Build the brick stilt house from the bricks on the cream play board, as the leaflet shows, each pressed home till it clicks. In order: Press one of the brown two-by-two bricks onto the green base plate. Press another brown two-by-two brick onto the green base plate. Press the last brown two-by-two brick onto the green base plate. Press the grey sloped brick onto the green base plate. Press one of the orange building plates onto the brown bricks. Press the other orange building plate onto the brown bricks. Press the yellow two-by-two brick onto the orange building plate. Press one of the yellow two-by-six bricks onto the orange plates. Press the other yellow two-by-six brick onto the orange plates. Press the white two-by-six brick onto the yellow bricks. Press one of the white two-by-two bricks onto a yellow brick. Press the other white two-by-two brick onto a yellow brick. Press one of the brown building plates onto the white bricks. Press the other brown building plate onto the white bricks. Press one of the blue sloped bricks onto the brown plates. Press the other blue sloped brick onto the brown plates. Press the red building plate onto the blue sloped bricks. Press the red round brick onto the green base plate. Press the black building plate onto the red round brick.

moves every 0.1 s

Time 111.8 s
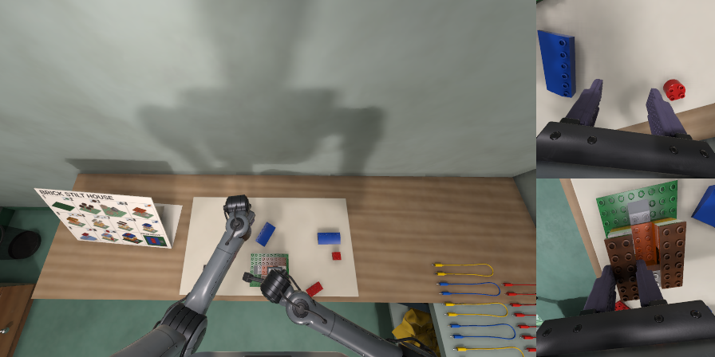C567 R503711241500600500500500600031e582641199 L472720299500600500414500551062e447644217 E500568

R500504501
R500509501
R500509500
R500506500
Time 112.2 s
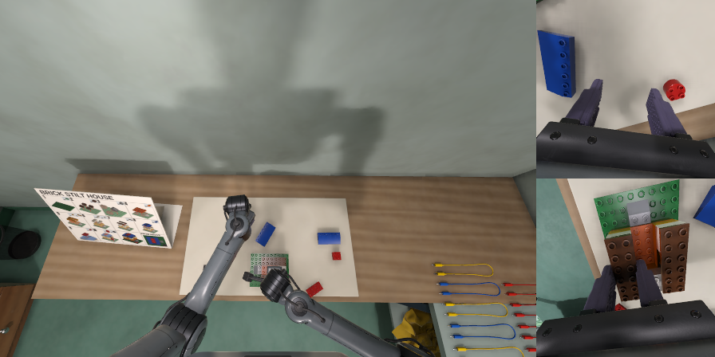C567 R503713241500600500500500600031e581641199 L472720299500600500414500551062e447644217 E500568

R501506500
R501510500
R501512500
R501515500
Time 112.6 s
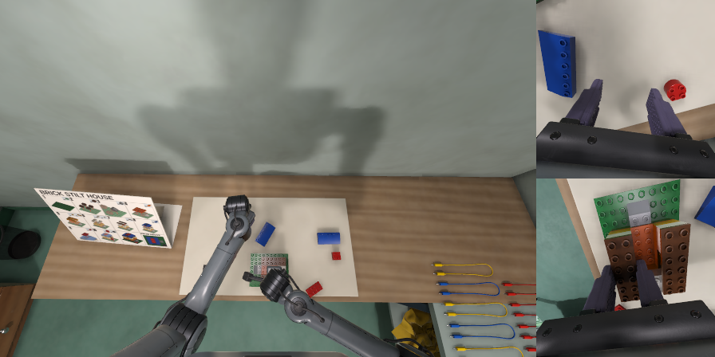C567 R503714241500600500500500600032e581641199 L472720299500600500414500551062e447644217 E500568

hold
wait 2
R500505500
R500502500500500500510
R500501500500500500508
